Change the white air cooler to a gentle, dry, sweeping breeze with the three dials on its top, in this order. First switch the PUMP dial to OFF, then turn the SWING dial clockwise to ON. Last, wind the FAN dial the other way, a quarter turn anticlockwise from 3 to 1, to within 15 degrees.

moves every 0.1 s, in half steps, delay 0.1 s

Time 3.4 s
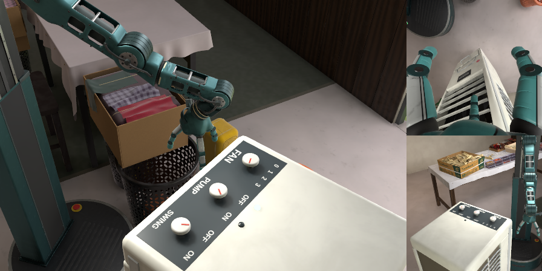C542 R500744506500600500597500475148t500416653i573542653m427542653e457661513

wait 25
R508492496497508498500t500504500i496498500m504498500
R519482495492516497500t500510500i492495500m508495500
R534466489488530496500t500511500i490494500m510494500
R547450486483542492500t500502501i496498501m504498501
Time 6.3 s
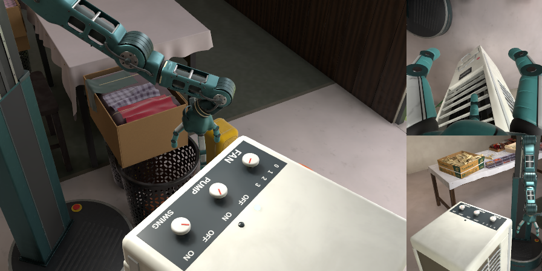C542 R504740505502600495593496463133t500425653i565537653m435537653e459658513

R552436482480550490500t500511502i485491503m515491503
R552430482479552491500t500499499i498499499m501499499
R552424482479552491500t500500498
R549420480479550488500t500499499i501500499m499500499
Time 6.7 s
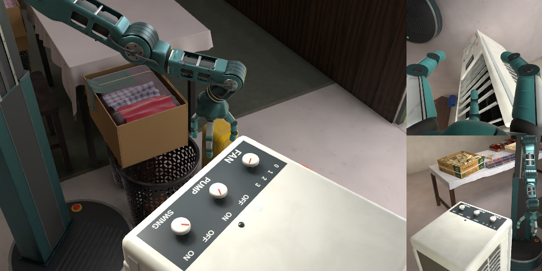C542 R515725500503597478572482433123t500428653i559534653m441534653e463650513

R546416477478550486500t500513501i485491501m515491501
R544412473479552484500t500501500i502501500m498501500
R539412470482552484500
R535410464483550479500
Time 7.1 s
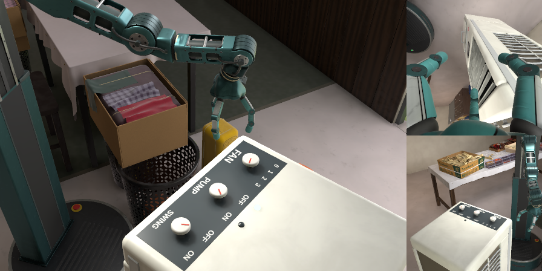C542 R524706494502593462539464415119t500431653i557533654m442534654e465645513

R530412458484550478500
R525416451488550476500
R519420444491550473500
R511426437492548471500
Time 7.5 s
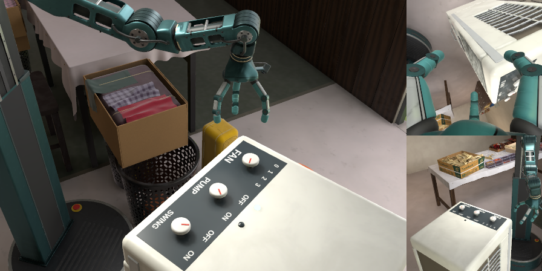C542 R530687484502588453498453412125t500429653i561535653m438536653e466642509

R503432428495548471500
R497438422496546469500
R491444414497546468500
R483452408499546466500
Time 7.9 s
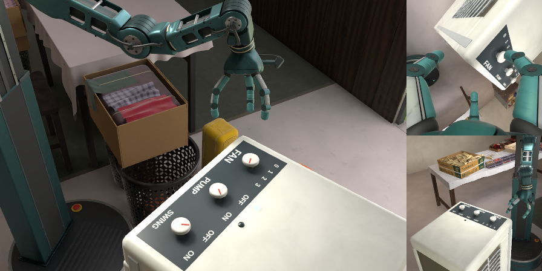C542 R529673467505586449456456422125t500429653i561535653m438536653e463644501

R476460400500546467500
R470468395499546469500
R462480392494544472500
R460492392490542477500
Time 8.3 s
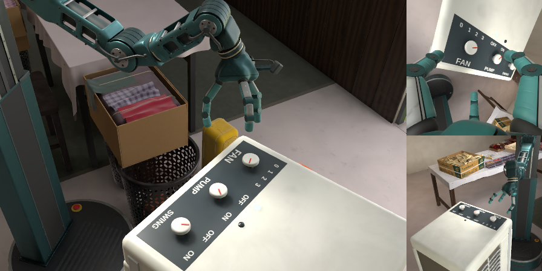C542 R523666444506584446424469443125t500429653i561535653m438536653e456648491

R462504396485540486500
R467516406482534494500
R476518430482524501500
R485512458484514505500
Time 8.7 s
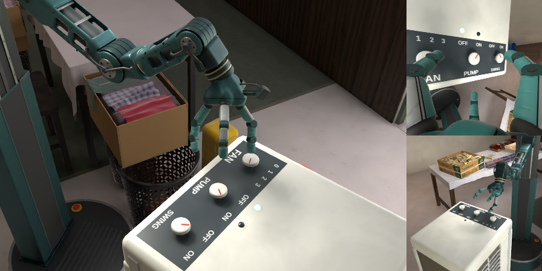C542 R515668424497577436410470468126t500429653i561535653m438536653e452650486

R492506481
hold
hold
hold
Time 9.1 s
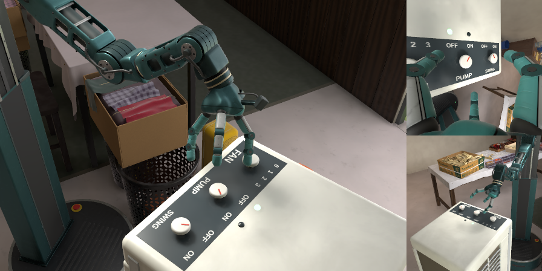C542 R514669421494574434410467471126t500429653i561535653m438536653e452651486

hold
hold
hold
hold
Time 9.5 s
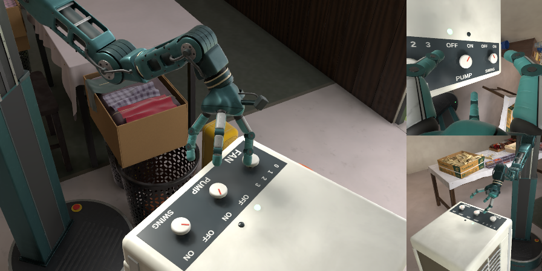C542 R514669421494574434410467471126t500429653i561535653m438536653e452651486

R501506496502502501500t500502500
R503512487503502500500t500508500i495497500m505497500
R503520477506504499500t500512500i491495500m509495500
R502528471508504499500i491495500m509495500
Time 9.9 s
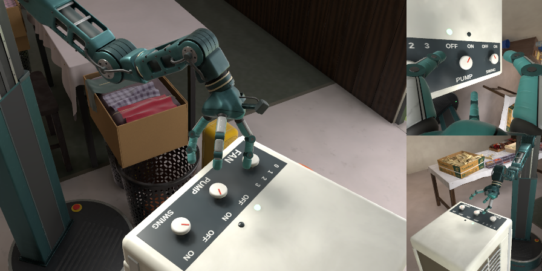C542 R514671419492576435410467472114t500437653i557533653m443533653e452649484

R499536472508502499500t500506500i491495500m509495500
R498540476506502499500t500503500i491495500m509495500
R499536482t500504500i490494500m510495500
R499532489t500506500i490494500m510494500
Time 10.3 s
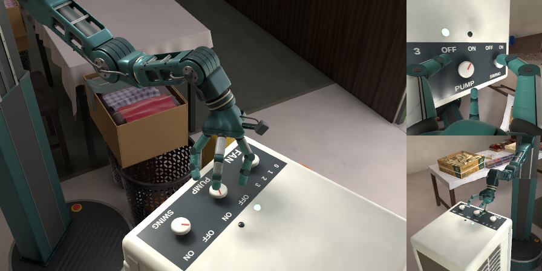C542 R514679414491579439409469472092t500443653i546526653m454527653e451647481

R498526493t500508500i490494500m510494500
R498516496t500508500i490494500m510494500
R500506497t500510500i489494500m511494500
Rt500512500i489494500m511494500
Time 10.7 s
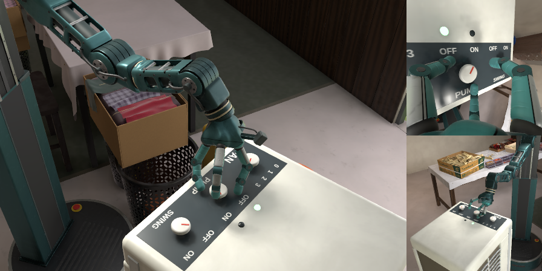C542 R513683412492579439409469472066t500454653i533519653m466520653e450648481

Rt500512500i489493500m511493500
Rt500512500i489494500m511494500
Rt500512500i494497500m506497500
R502500501500498500500t500512500i496498499m501499499
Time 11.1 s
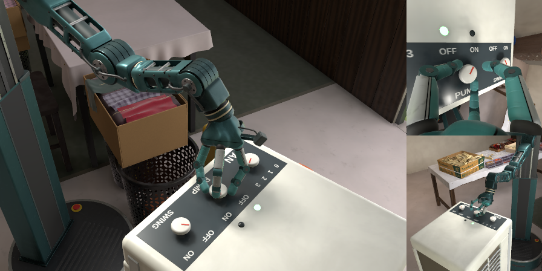C542 R513683413492579439409469472040t500467653i521512653m476514654e450648481

R500500500500490500500t500506497i492496496m511494495
R498500499500478500500t500509495i486492493m519489491
R498500499501458498500t500512494i485491492m523487489
R500498500501442498500t500511496i492495496m518490492
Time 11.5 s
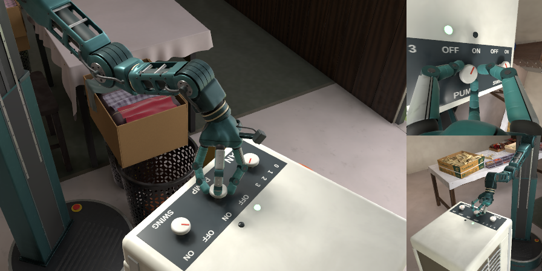C542 R514683413502579439415469457029t500469652i509505647m477513653e447651479

R500498500500432500500t500513495i496498498m519489491
R501498498500428500500t500515494i497498498m521488489
R503498500500426500500t500517493i496498497m523487488
R502498501500426500500m523487488
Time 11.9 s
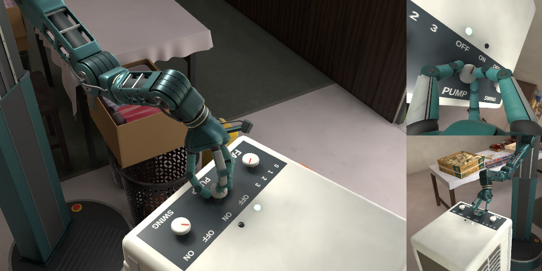C542 R514684413533579448449469420025t500469652i503502644m477513653e441652473

R502498501501430498500t500516494i498499499
R502498501503436500500
R503498502500450500500
R502498504500468500500
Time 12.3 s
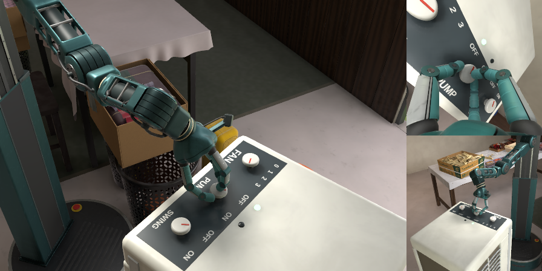C542 R515684413553579468490469405023t500469652i502501643m477513653e440639465

R502498504500484500500
hold
hold
hold
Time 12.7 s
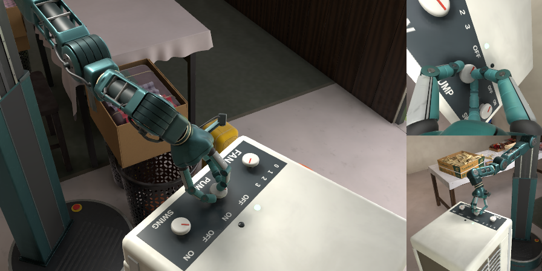C542 R515683413555579472496469405023t500469652i502501643m477513653e440635463

hold
hold
hold
R502494504t500508497m512494495
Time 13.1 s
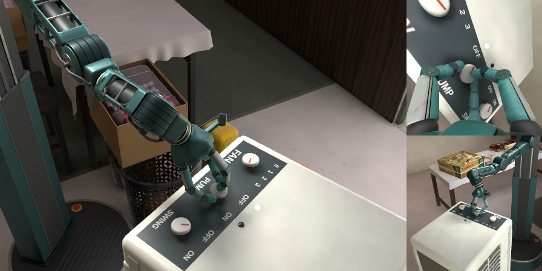C542 R515683413555579472496469405023t500469652i502501643m477513653e440634463

R499486504t500499500m501500500
R492472501500502500500i501501500m499500500
R479464491500506500500t500497500i502501500m498501500
R462464468498514499500t500495500i509505503m495503500
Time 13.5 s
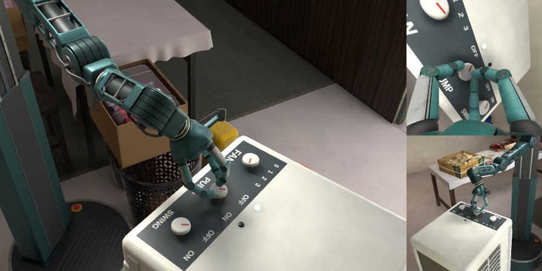C542 R513678413555579471495469405025t500468652i502501643m477514653e439636463

R448472447498522499500t500490501i523513508m491505500
R440486430500528497500t500490501i526515508m491505500
R441500423500530497500t500495501i521512506
R450514428498526499500t500499500i512507503
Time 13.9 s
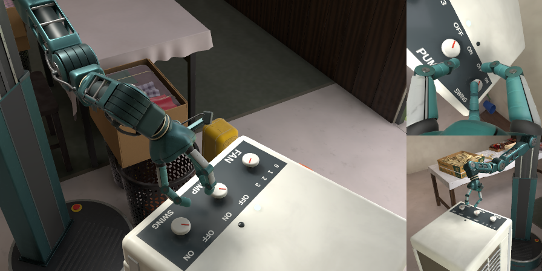C542 R501675399550578461476469408058t500458653i527516651m467519653e432639459

R463522440497520498500t500503500i506504501
R481530462498514499500
R496534479i502501500
R503526490
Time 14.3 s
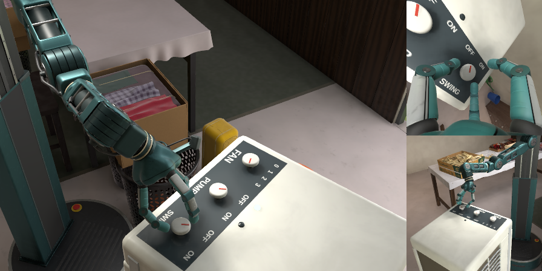C542 R495681389546577455467468411061t500461653i533519652m466519653e429636456

R502518494
R501508498
hold
hold
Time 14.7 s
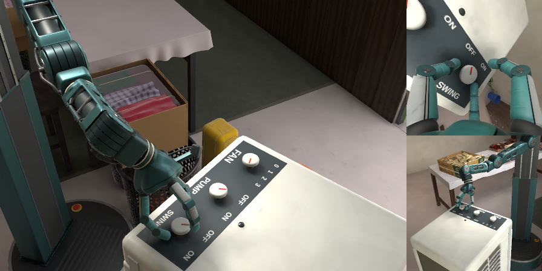C542 R496683388546577455467468411061t500461653i534519652m466519653e429634455

hold
hold
hold
hold
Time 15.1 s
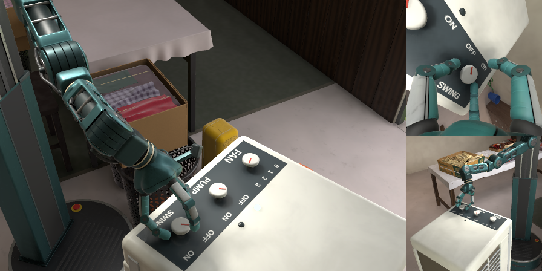C542 R496683389546577455467468411061t500461653i534519652m466519653e430634455

hold
R500500500t500506500i496498501m505497500
R498502499t500511500i491495501m510494500
Rt500513500i490494500m511494500
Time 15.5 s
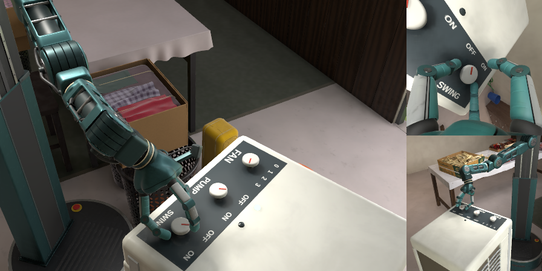C542 R496683388546577455467468411052t500467653i530518653m471517653e429634455

Rt500511500i489494500m510494500
Rt500504497i495497497m505497497
R500500497498502499500t500510495i490494494m514492493
R500500497498510499500t500514493i487493492m519489490
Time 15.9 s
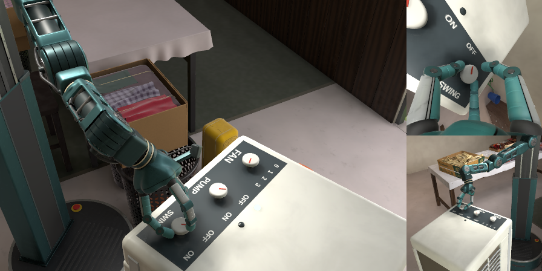C542 R495684388546577455466468411038t500470652i519511650m475515653e429635455

R501498498500522500500t500513495i492495496m515491493
R501498498500542500500t500514494i495497497m516491492
R500496500500560500500t500516494i497498499m518489491
R502496501498570499500t500517493i496498498m519489490
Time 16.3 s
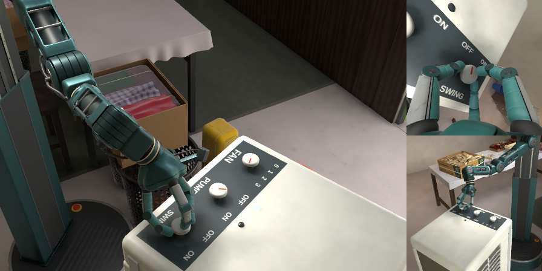C542 R495684388531577444442468425030t500470652i510506645m476514652e431646461

R501496498497572500500
R501496498497572500500
R501496498498574499500
R498496499498572499500
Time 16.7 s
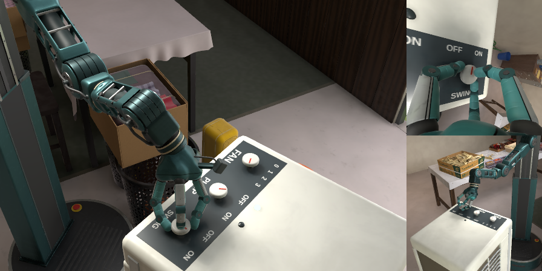C542 R495684388497577436412468466028t500471652i507504644m475514652e438648467

R498496499500564500500
R498496499500548500500
R498496499498532499500
hold
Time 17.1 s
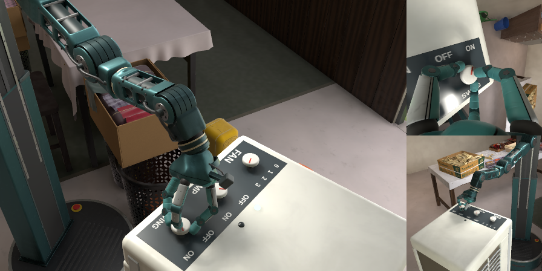C542 R494684388473577442405468501028t500471652i507504644m475514652e446636468

hold
R496496499500500500500
hold
hold
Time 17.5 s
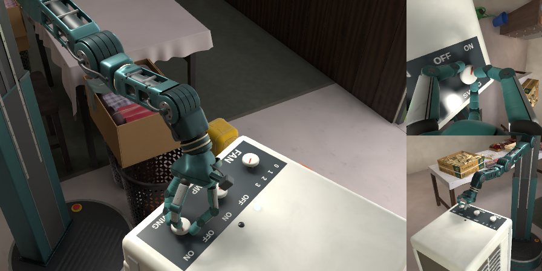C542 R494684388473577442405468502028t500471652i507504644m475514652e446635469

hold
hold
Rt500516494i501500500m518489491
R497492500t500508497m509494496
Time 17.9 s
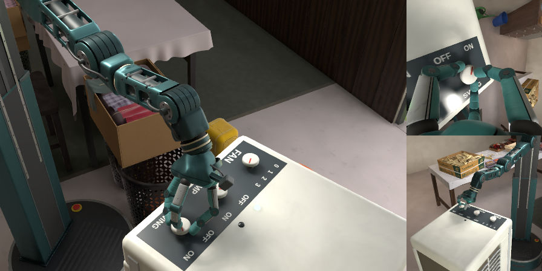C542 R494684388473577442405468502028t500471652i507504644m475514652e446635468

R500486503t500499500m500500501
R509470512m499500500
R518462526500498500500t500498500i501501500m499501500
R536468548500496500500t500496500i507504502m497502499
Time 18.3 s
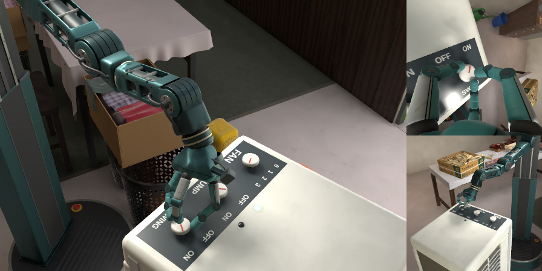C542 R496678390473576441405468502030t500470652i508505644m475515652e447635470

R555476566500494503500t500490500i519511506m491505500
R565486573500492503500t500492501i521512507
R567494577499490502500t500496501i517510506m495503501
R563500579499490502500i510506503
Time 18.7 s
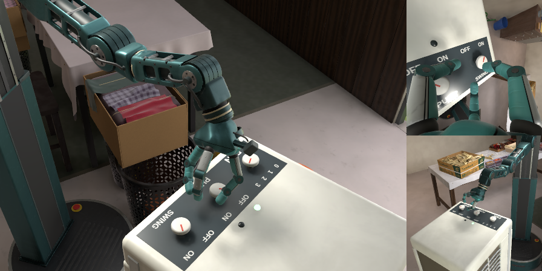C542 R509674405476576440406467496057t500461652i528516651m467519652e454635478

R560500580499490502500
R558500581498488499500
R557500583498488499500t500499500
R553502585499490502500i501501500
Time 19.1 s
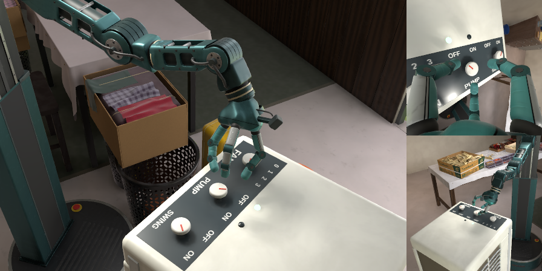C542 R522675422481575437406467489061t500461653i533519652m466520653e460637488

R550504582499490502500
R541514570498492499500
R531522552498492499500
R516530525
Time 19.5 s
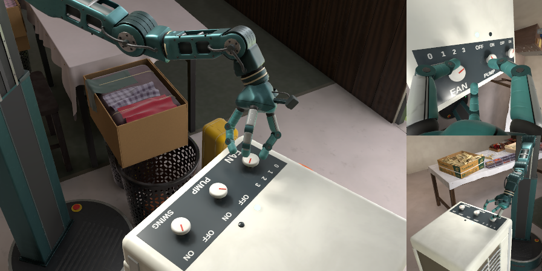C542 R532677438485574435407466483062t500460653i534520652m466520653e463637496

R506534502
R499528492
R499518492
hold
